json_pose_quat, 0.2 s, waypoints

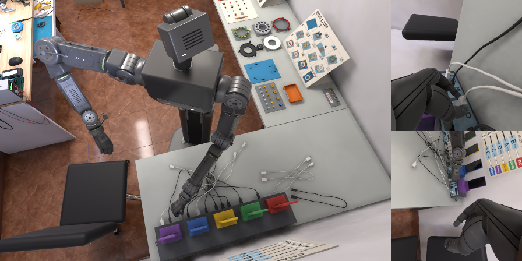R 337 -341 1039, 39 -18 -90, 42 91 0, 15, tips 13 20 105, 13 59 105, 6 37 62, -8 34 55, -18 33 50. L 525 74 821, 52 31 -80, -52 85 0, 7, tips 12 -25 104, 13 -51 105, 6 -38 55, -9 -35 49, -18 -34 44. Base. Camera 537 181 2103, -36 -11 -93, -26 97 -1
{"right": {"position": [0.337, -0.341, 1.039], "rotation": [0.215, 0.211, 0.952, -0.045], "gripper": 0.015, "thumb": [0.013, 0.020, 0.105], "index": [0.013, 0.059, 0.105], "middle": [0.006, 0.037, 0.062], "ring": [-0.008, 0.034, 0.055], "little": [-0.018, 0.033, 0.050]}, "left": {"position": [0.525, 0.074, 0.821], "rotation": [0.308, -0.257, 0.912, 0.085], "gripper": 0.007, "thumb": [0.012, -0.025, 0.104], "index": [0.013, -0.051, 0.105], "middle": [0.006, -0.038, 0.055], "ring": [-0.009, -0.035, 0.049], "little": [-0.018, -0.034, 0.044]}, "base": [0.000, 0.000, 0.000]}

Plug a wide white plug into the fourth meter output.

{"right": {"middle": [0.006, 0.036, 0.061], "little": [-0.018, 0.033, 0.049]}, "left": {"position": [0.528, 0.077, 0.821], "gripper": 0.000, "thumb": [0.013, -0.031, 0.103], "index": [0.014, -0.046, 0.104], "ring": [-0.009, -0.036, 0.048]}}
